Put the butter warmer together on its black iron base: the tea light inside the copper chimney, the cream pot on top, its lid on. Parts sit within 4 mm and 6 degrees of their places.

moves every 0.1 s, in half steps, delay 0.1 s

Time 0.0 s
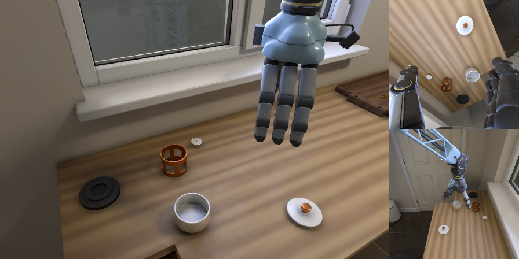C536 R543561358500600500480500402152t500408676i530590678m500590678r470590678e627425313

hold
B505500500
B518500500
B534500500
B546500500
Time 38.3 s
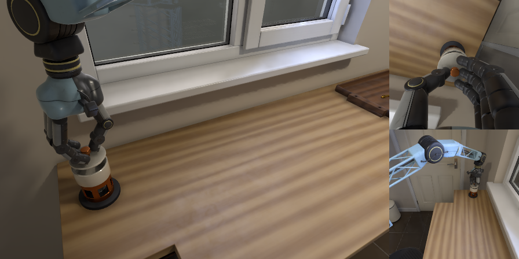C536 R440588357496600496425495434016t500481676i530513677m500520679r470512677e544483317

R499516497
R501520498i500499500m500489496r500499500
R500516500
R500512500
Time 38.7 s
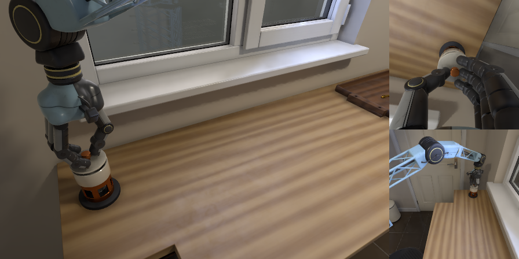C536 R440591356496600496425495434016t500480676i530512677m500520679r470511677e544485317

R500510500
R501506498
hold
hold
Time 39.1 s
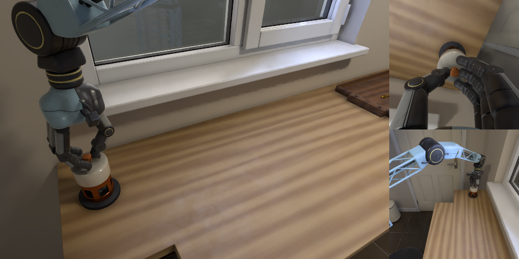C536 R440593356496600496425495434017t500480676i530512677m500520679r470511677e544485317

hold
Rt500504499m500494498
R500500500t500501500m500499500
R500498500t500499500i500501500m500501500r500501500
R500496500
R500488500t500499500i500502500m500501500r500502500
R500478500t500499500i500502500r500502500
R503460499501500498500t500495499i500505500m500504499r500505500
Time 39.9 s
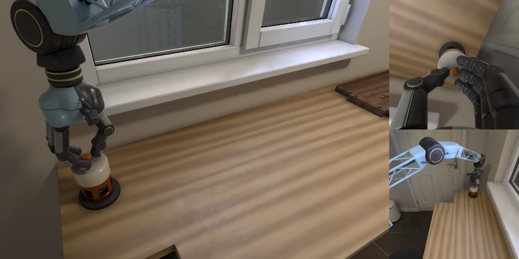C536 R440591356496600496425495434020t500479677i530513677m500522679r470512677e544485317

R503448497501500496500t500493499i500510501m500506499r500511501
R510432488503500497500t500490499i500513501m500508499r500515501
R517426478503500497500t500489500i500514501m500509500r500515501
R527428468503500497500t500488500i500514500m500510499r500514500
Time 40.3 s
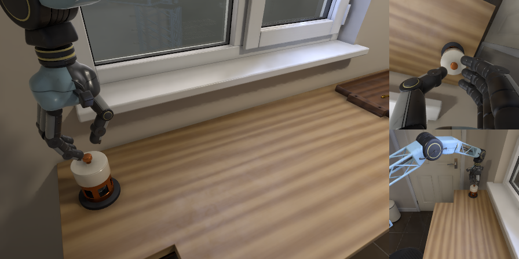C536 R441580355498600498425497434034t500471676i530524678m500528678r470524678e545479315

R533446462t500488500i500513500m500511499r500513500
R529466467501500496500t500488500i500512500m500512500r500512500
R522480476t500489500i500511500m500511500r500511500
R510492487t500493500m500506500
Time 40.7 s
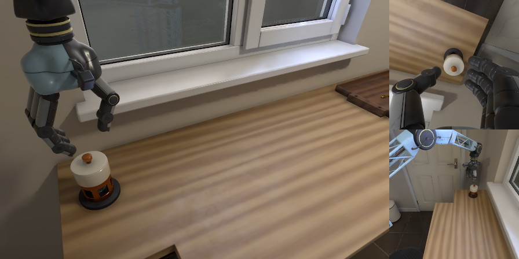C536 R448569348499600500425499434063t500456676i530541678m500543678r470541678e551463310

hold
hold
hold
hold
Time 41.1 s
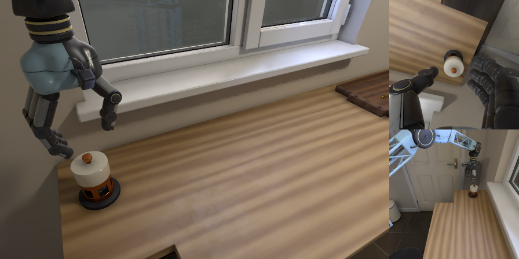C536 R448569347500600499425499434069t500453676i530545678m500545678r470545678e551463309

hold
hold
hold
hold
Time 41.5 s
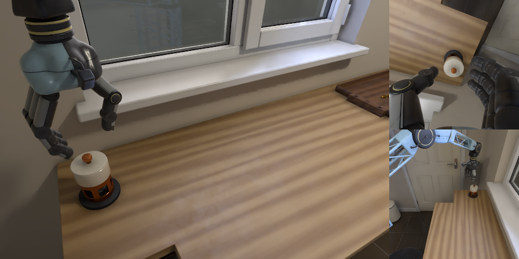C536 R448569347500600499425499434069t500453676i530545678m500545678r470545678e551463309

hold
hold
hold
hold
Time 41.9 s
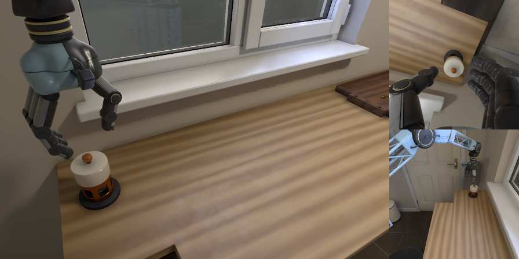C536 R448569347500600499425499434069t500453676i530545678m500545678r470545678e551463309

done
